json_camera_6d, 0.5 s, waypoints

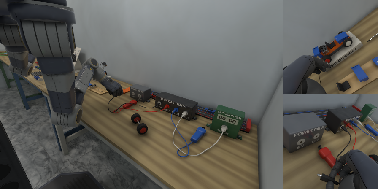R -161 11 828, 0 78 63, 98 13 -17, 0, tips 18 35 106, 19 56 108, 7 45 63, -10 43 56, -22 42 51. L -610 -271 1086, -4 91 40, -62 29 -72, 96, tips 15 12 123, 21 -106 124, 4 -106 125, -13 -107 122, -28 -104 102. Base. Camera 414, 4 -91 -41
{"right": {"position": [-0.161, 0.011, 0.828], "rotation": [0.216, -0.612, 0.761, 0.976, 0.132, -0.171], "gripper": 0.000, "thumb": [0.018, 0.035, 0.106], "index": [0.019, 0.056, 0.108], "middle": [0.007, 0.045, 0.063], "ring": [-0.010, 0.043, 0.056], "little": [-0.022, 0.042, 0.051]}, "left": {"position": [-0.610, -0.271, 1.086], "rotation": [0.780, 0.281, -0.559, -0.624, 0.294, -0.724], "gripper": 0.096, "thumb": [0.015, 0.012, 0.123], "index": [0.021, -0.106, 0.124], "middle": [0.004, -0.106, 0.125], "ring": [-0.013, -0.107, 0.122], "little": [-0.028, -0.104, 0.102]}, "base": [0.000, 0.000, 0.000]}

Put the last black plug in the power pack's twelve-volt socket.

{"right": {"position": [-0.072, 0.048, 0.834], "rotation": [0.673, -0.499, 0.546, 0.728, 0.316, -0.608], "gripper": 0.000, "thumb": [0.019, 0.046, 0.100], "index": [0.021, 0.043, 0.101], "middle": [0.007, 0.045, 0.062], "ring": [-0.011, 0.043, 0.056], "little": [-0.021, 0.041, 0.051]}, "left": {"position": [-0.610, -0.271, 1.086], "rotation": [0.780, 0.281, -0.559, -0.624, 0.295, -0.724], "gripper": 0.096, "thumb": [0.015, 0.012, 0.123], "index": [0.021, -0.106, 0.124], "middle": [0.004, -0.106, 0.125], "ring": [-0.013, -0.107, 0.122], "little": [-0.028, -0.104, 0.102]}, "base": [0.000, 0.000, 0.001]}
